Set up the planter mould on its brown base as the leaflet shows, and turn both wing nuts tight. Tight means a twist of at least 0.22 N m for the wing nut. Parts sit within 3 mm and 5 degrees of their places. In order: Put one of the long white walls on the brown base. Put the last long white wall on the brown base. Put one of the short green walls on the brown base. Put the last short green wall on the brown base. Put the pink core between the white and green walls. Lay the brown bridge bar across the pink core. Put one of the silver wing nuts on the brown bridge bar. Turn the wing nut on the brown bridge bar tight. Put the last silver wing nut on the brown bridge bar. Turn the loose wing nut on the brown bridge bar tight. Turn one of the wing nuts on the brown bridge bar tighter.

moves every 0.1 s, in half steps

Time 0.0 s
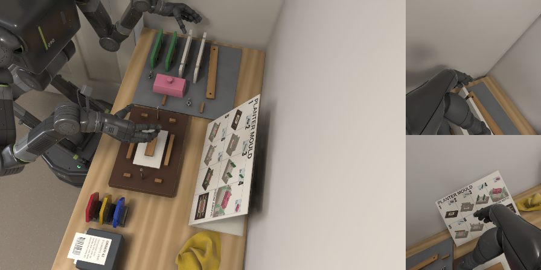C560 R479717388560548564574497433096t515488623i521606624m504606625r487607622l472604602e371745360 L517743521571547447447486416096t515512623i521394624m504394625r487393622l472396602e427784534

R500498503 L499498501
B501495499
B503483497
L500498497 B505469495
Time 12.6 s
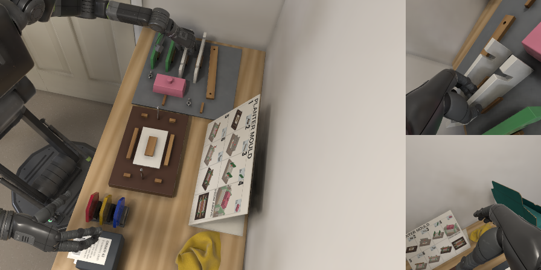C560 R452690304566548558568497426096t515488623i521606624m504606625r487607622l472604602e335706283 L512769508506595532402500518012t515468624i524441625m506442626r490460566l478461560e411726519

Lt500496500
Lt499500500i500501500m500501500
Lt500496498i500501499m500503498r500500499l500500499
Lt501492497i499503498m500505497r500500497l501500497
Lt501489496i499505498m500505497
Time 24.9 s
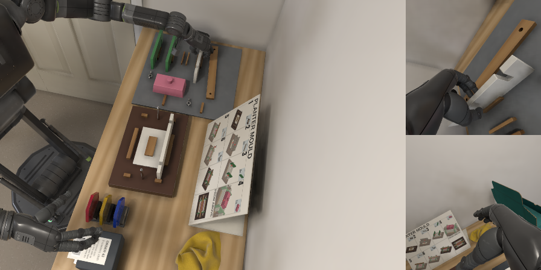C560 R452690304565548558568497426096t515488623i521606624m504606625r487607622l472604602e335706283 L528769505505594534402499518028t515475624i524432625m506432625r490460566l479461559e426723513

L499500499
hold
Lt500495500i500504500m500505500
hold
Lt500495500i500504500m500505500
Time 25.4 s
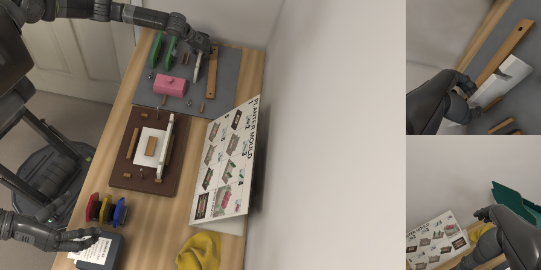C560 R452690304565548558568497426096t515488623i521606624m504606625r487607622l472604602e335706283 L528769505506594534402499518021t515471624i524435625m506435625r490460566l479461559e426723513

Lt500496500i500504500m500505500
Lt500496500i500504500m500505500
Lt500496500i500504500m500505500
Lt500495500i500504500m500504500
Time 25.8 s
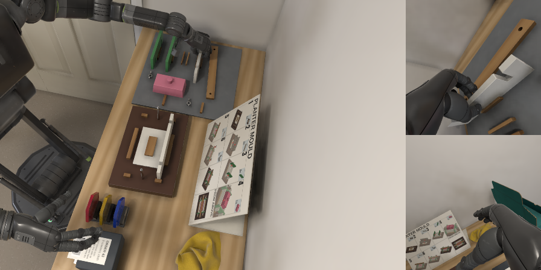C560 R452690304565548558568497426096t515488623i521606624m504606625r487607622l472604602e335706283 L528769505506594534402499518012t515467624i524439625m506441626r490460566l479461559e426723513

Lt500498500i500504500m500501500
Lt500497499i500500499m500502499
Lt501493497i499501499m500504497r500500498l500499499
Lt501488496i499503499m500506497r500500497l501500497
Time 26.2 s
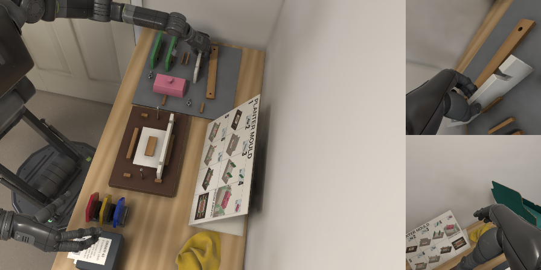C560 R452690304565548558568497426096t515488623i521606624m504606625r487607622l472604602e335706283 L528769505506594534402499518010t515465624i524441625m506441626r490460565l479461559e426723513

Li499504499l501499497
Lt501490497r500500497
L499496499m500507497r500500497l501500498
L499486499l500500498
